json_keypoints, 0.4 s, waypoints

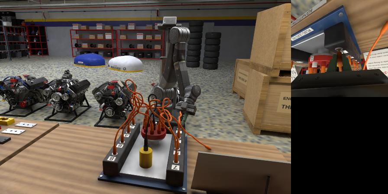R 420 143 118, 67 -27 -69, 37 93 0, 14. Base. Camera 1448 170 577, -93 -21 -29, -22 98 1
{"arm": {"points": [339.0, 175.5, 200.7, 413.7, 127.6, 118.1, 426.3, 159.3, 118.2]}, "base": [0.0, 0.0, 0.000]}

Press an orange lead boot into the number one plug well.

{"arm": {"points": [338.4, 174.8, 190.4, 415.8, 133.5, 107.9, 423.3, 152.2, 107.9]}}
